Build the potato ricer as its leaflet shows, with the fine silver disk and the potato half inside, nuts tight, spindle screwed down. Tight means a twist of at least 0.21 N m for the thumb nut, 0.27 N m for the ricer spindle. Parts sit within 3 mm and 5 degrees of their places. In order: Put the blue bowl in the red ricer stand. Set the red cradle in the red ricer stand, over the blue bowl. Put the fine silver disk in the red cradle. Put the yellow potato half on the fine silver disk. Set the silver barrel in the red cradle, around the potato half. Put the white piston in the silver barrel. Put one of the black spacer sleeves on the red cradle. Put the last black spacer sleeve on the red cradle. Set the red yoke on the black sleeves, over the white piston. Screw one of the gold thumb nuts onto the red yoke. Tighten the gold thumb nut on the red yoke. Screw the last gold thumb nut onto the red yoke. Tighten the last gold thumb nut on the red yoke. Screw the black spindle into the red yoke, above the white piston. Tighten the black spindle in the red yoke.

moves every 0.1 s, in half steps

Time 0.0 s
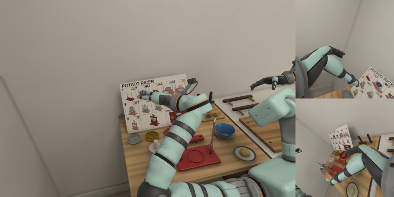C530 R629608450423522440448532579080t513490603i518589604m503590605e717653452 L502588411476536590596520517080t513510603i518411604m503411605e499618326

R501498498 L501498496
L501496496
R501500498 L501490496
Re502500494 L502486494e504484493
Re503498490 L504482495502500501500e505476489
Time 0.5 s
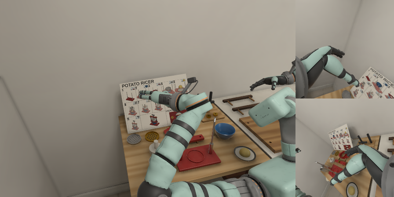C530 R629609451423522440448532579080t513490603i518589604m503590605e717653452 L502586411476536590596520517080t513510603i518411604m503411605e499617325

Re504498487 L504476493e506468485
Re504498485 L502476494e508464486
R500500500e507494483 L501472496e511458482
Re508494479 L501468498e514452479
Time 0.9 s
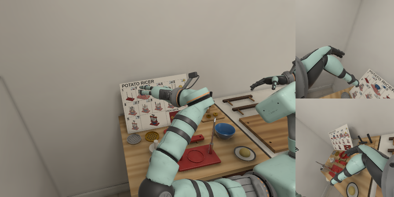C530 R629608450423522440448532579080t513490603i518589604m503590605e719652449 L502581410476535591596520518080t513510603i518411604m503411605e501609321

Re507492477 L501466496e515446477
Re508488473 L501462496e517440476
Re510488472 L503460497e522434473
Re508486471 L501460496e525430472
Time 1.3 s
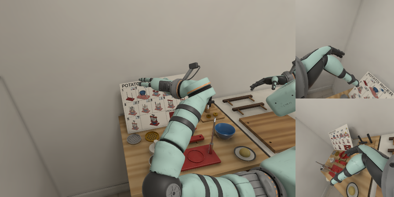C530 R629608450423521440448532579080t513490603i518589604m503590605e721649443 L502573410476535591596520518080t513510603i518411604m503411605e505596316

Re508484471 L501458496e525428472
Re508484471 L501456498e528424475
R501500498e506484471 L501454498e530424475
Re506482471 L501454498e529424477
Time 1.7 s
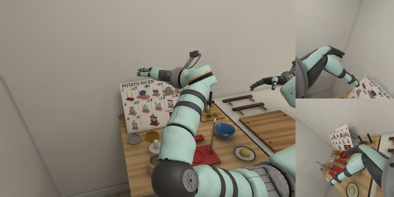C530 R629608450423521440448532579080t513490603i518589604m503590605e722646436 L502563410476535590596520518080t513510603i518411604m503411605e511579310

Re506478471 L501456498e531426480
Re506478473 L501456498e530428484
Re505480474 L501456498e527432485
Re503480474 L501460498e526434489
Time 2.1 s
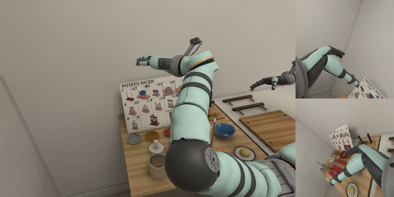C530 R629609451423521440448532579080t513490603i518589604m503590605e724642430 L502554411476535590596520518080t513510603i518411604m503411605e518563306

Re503478474 L501462498e524436490
R501496498e503476474 L499462498e521438492
Re503476476 L499466498e521440493
Re502478478 L501470498e518444495
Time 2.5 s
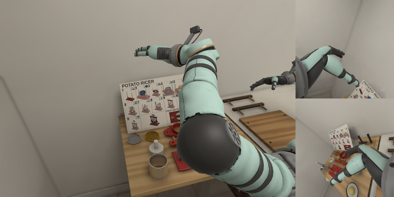C530 R629608451423521440448532579080t513490603i518589604m503590605e725637424 L502546411476535590596520518080t513510603i518411604m503411605e523549304

Re501482482 L501474498e516454496
R502496499e499486487 L501478498e515462498
Re501488490 L500480500e513470499
R501494498 L501482498e510476501
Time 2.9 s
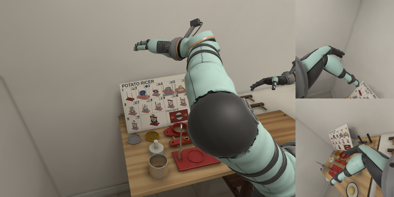C530 R629609451423521440448532579080t513490603i518589604m503590605e725633420 L502541411476535590596520518080t513510603i518411604m503411605e526540303

L501488498e508484500
Le508490502
L501494498498500499500
hold
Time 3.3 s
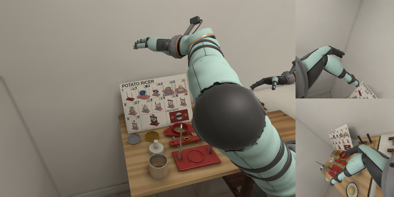C530 R629608451423522440448532579080t513490603i518589604m503590605e725633420 L502541411476536590596520517080t513510603i518411604m503411605e528538303

hold
hold
B501503501
R501496496 B503512505
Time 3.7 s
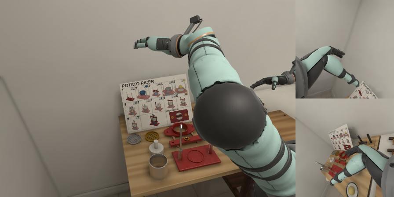C530 R629608451423522440448532579080t513490603i518589604m503590605e724633420 L502540411476536590596520517080t513510603i518411604m503411605e527538303

B505524510
B508535515
B510545519
B511553522
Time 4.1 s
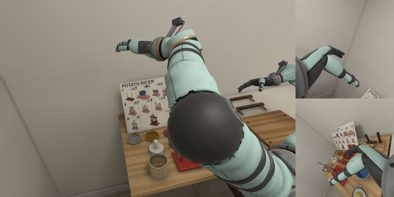C530 R609608448425521437444532577080t513490603i518589604m503590605e706632421 L484540403472536589595520522080t513510603i518411604m503411605e513538295

B512558524
B513561525
B513560525
B512556524
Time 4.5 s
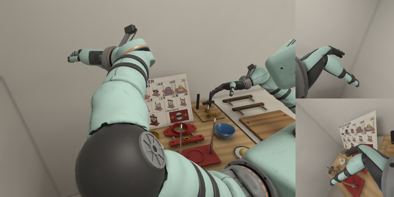C530 R574608440430522432439532572080t513490603i518589604m503590605e673633421 L452540386466536587594520529080t513510603i518411604m503411605e491538281

B511551521
B509543518
B507532514
B505521508
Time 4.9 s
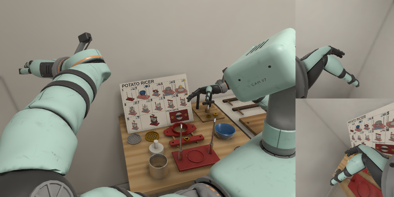C530 R547608432435522428435532569080t513490603i518589604m503590605e649633419 L428541371461536585592520534080t513510603i518411604m503411605e475538269

hold
hold
hold
hold
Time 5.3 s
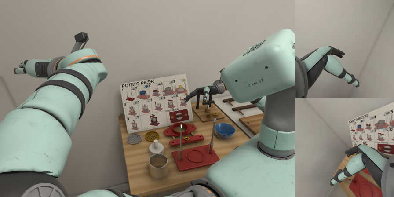C530 R547608432435521427434532568080t513490603i518589604m503590605e646633419 L429540371460536584592521534080t513510603i518411604m503411605e473537268

hold
hold
hold
hold
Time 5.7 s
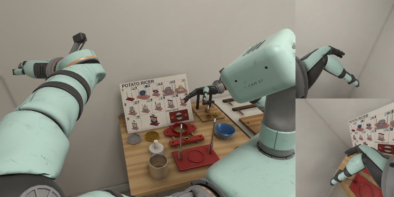C530 R546608432435522427434532568080t513490603i518589604m503590605e646633419 L427540370460536584592520534080t513510603i518411604m503411605e473538268

hold
L505496497
hold
Rt500497499i500504498m500501499 L499498498
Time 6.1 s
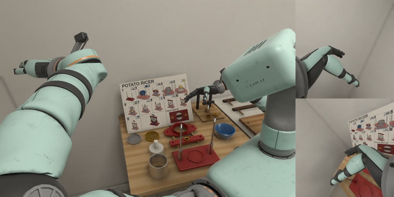C530 R547608432435522427434532568080t513490603i518589604m503590605e646633419 L428540370460536584592520534080t513510603i518411604m503411605e473538268

Rt500490495i500511494m500507496
Rt499485491i500515491m500512493
Rt500484489i500519487m500514491
Rt500488490i500514489m500514490
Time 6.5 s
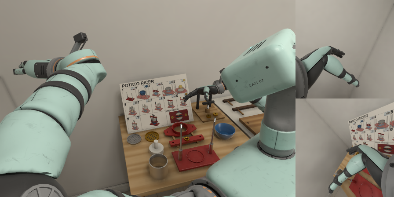C530 R546608432435522427434532568080t512476595i518601598m503600599e646633419 L428540370460536584592520534080t513510603i518411604m503411605e473538268

Ri500506494m500510492
Ri500504495
Ri500502497
R501494498
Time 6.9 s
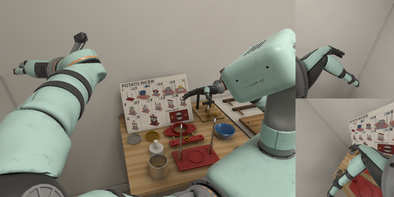C530 R546608432435522427434532568080t513469589i518609591m503610591e646633419 L428540370460536584592520534080t513510603i518411604m503411605e473538268

R501482498
R501472498
R501478498
hold
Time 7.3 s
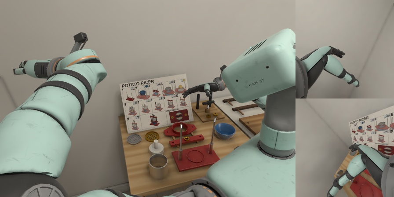C530 R546605432435522427434532569080t513469589i518610590m503610591e646630421 L428540370460536584592520534080t513510603i518411604m503411605e473538268

hold
hold
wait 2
R502496494
R502494494
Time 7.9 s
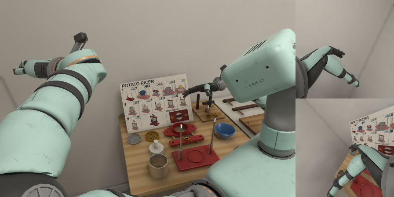C530 R546604431435522427434532569080t513469589i518610590m503610591e646630420 L428540370460536584592520534080t513510603i518411604m503411605e473538268

hold
hold
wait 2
R504494495493500502500
R503490490484500506500e508502494
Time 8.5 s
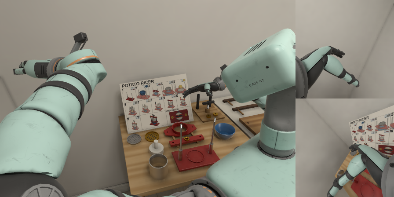C530 R547604431435520427434533568080t513469589i518610590m503610591e646631420 L428540370460536584592520534080t513510603i518411604m503411605e473538268

R504486487473500509500e515498492
R507478483461502514500e520502487
R511472484447504516500e525502484
R515466490432504518500e528500481
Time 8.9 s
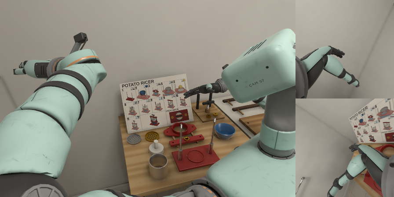C530 R548599428433492426432546557080t512469589i518610590m503610591e650631418 L428540370460536584592520534080t513510603i518411604m503411605e473538268

R518462497420504518500e532500476
R522462510409506520500e534498475
R527468529396510520500e537498471
R530478546384512519500e540496468
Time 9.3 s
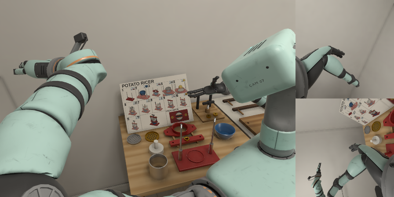C530 R552589432434439456426564521080t512469589i518610590m503610591e658630412 L428540370460536584592520534080t513510603i518411604m503411605e473538268

R534494564375514516500e539490467
R536520577366516516500e539488465
R541550583363520514500e539486465
R546582580359522511500e539482467
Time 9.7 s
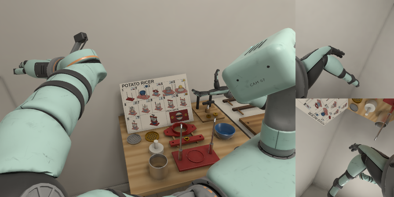C530 R561594451442428538419549469080t512469589i518610590m503610591e667626405 L428540370460536584592520534080t513510603i518411604m503411605e473537268

R548608570360528510500
R554626559365536507500
R561636542372540505500
R565640521381544501500e519490478
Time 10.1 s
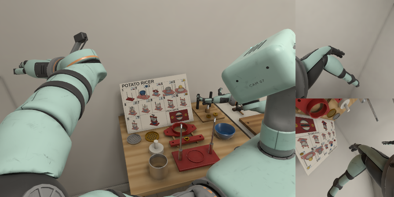C530 R573623467463499593407504463080t512469589i518610590m503610591e674622399 L428540370460536584592520534080t513510603i518411604m503411605e473538268

R565634498391544496500e514496481
R561622476402540493500e510494486
R555604460415534490500e509492490
R547584451428530490500e509492492
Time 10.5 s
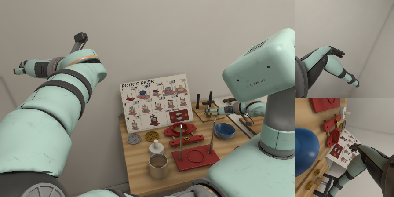C530 R587654463491566575400492495080t512469589i518610590m503610591e677622395 L428540370460536584592520534080t513510603i518411604m503411605e473537268

R539564451440524491500e506494493
R531546457454518493500e506494495
R522528467469512493500e502494501
R512514481480506496500e501496502
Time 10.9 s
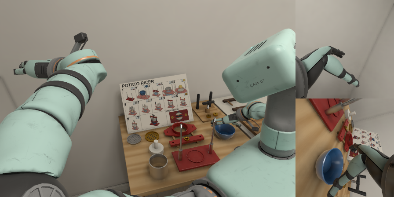C530 R595666453505588547401499512080t512469589i518610590m503610591e678621393 L428540370460536584592520534080t513510603i518411604m503411605e473538268

hold
hold
hold
R501496496
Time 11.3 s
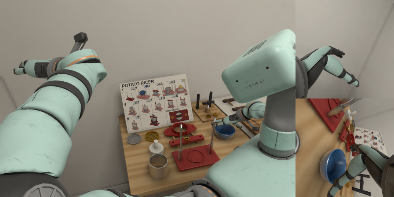C530 R595667452505590544401500512080t512469589i518610590m503610591e678621393 L428540370460536584592520534080t513510603i518411604m503411605e473538268

R501498496t500502502i500497502m500497502
R500508500t500505504i500495504m500495504
R497518503t500504504
R498522506502500499500t500503503i500496504m500496504
